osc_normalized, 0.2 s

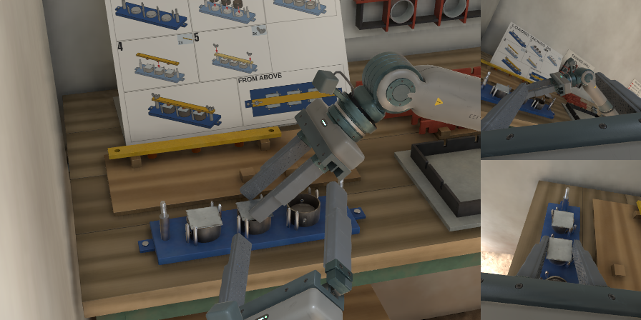R 639 84 55, 30 70 -65, 92 -40 0, 45. L 436 194 190, 72 -67 14, -58 -50 64, 128. Base. Camera -111 658 740, 68 -49 -54, -60 -80 -1

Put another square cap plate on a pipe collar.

[-0.002, 0.002, 0.003, -0.011, -0.007, -0.013, 0.06, 0.000, 0.000, 0.000, 0.000, 0.000, 0.000, -1.00, 0.000, 0.000, 0.000]
